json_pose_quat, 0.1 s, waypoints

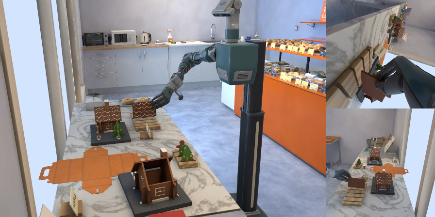R 469 -130 104, 87 -1 -50, -3 100 -6, 1, tips 16 39 125, 22 55 126, 4 54 125, -13 51 122, -27 50 109. Base. Camera 799 1619 630, -20 -93 -29, -98 22 -2
{"arm": {"position": [0.469, -0.130, 0.104], "rotation": [0.501, -0.026, 0.865, -0.020], "gripper": 0.001, "thumb": [0.016, 0.039, 0.125], "index": [0.022, 0.055, 0.126], "middle": [0.004, 0.054, 0.125], "ring": [-0.013, 0.051, 0.122], "little": [-0.027, 0.050, 0.109]}, "base": [0.000, 0.000, 0.000]}

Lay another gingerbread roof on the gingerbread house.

{"arm": {"position": [0.470, -0.130, 0.103], "rotation": [0.501, -0.026, 0.865, -0.021], "gripper": 0.000, "thumb": [0.017, 0.061, 0.116], "index": [0.020, 0.043, 0.121], "middle": [0.004, 0.052, 0.124], "ring": [-0.013, 0.048, 0.121]}}
